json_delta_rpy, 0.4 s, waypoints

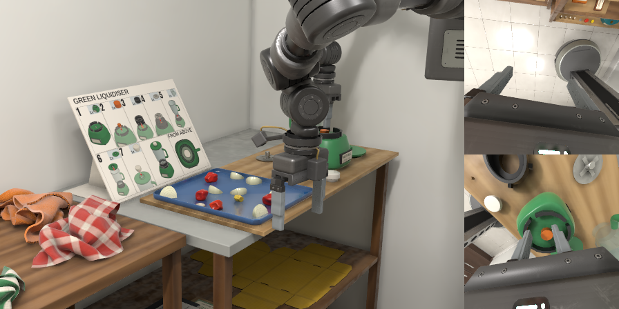R 440 -346 151, 1 1 -100, 80 -60 0, 41. L 320 400 136, 1 1 -100, -38 -93 -1, 110. Camera 76 1417 534, 33 -90 -26, -94 -35 1

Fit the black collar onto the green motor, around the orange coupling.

{"right": {"position": {"x": 34.1, "y": 93.6, "z": -10.1}, "rotation": {"roll": -0.2, "pitch": 0.4, "yaw": 12.9}, "grip": 0.73}, "left": {"position": {"x": 0.5, "y": 1.4, "z": -1.1}, "rotation": {"roll": -0.1, "pitch": 0.0, "yaw": 0.6}}}
